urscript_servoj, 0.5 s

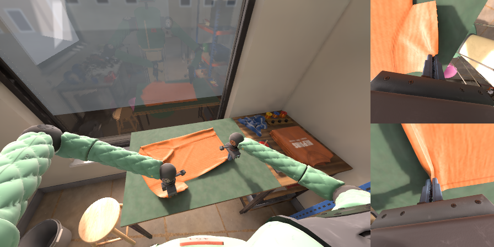R joints 8 54 -32 105 -130 84 -67, 587 -447 31, -4 -1 -100, 99 13 -4, 4. L joints 73 25 -123 120 -120 63 23, 426 1 69, -10 -2 -99, -99 -13 11, 3. Torso joints 916. Base. Head -12 43. Camera 143 -21 879, 71 -15 -69, -20 -98 0
servoj([0.1477, 0.9399, -0.5547, 1.8242, -2.2635, 1.4608, -1.1701]) # right
rq_move(246) # right
servoj([1.2813, 0.4363, -2.1437, 2.0986, -2.1014, 1.1058, 0.4026]) # left
rq_move(248) # left
set_torso([0.916])
set_base([0.000, 0.000, 0.0000])
set_head([-0.2034, 0.7508])

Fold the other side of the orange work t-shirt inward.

servoj([0.2222, 0.9170, -0.5702, 1.7903, -2.2153, 1.5711, -1.1866]) # right
rq_move(252) # right
servoj([1.3699, 0.4729, -2.0976, 2.0689, -1.8495, 1.0848, 0.2263]) # left
rq_move(254) # left
set_base([0.000, 0.000, -0.0001])
set_head([-0.2045, 0.7505])
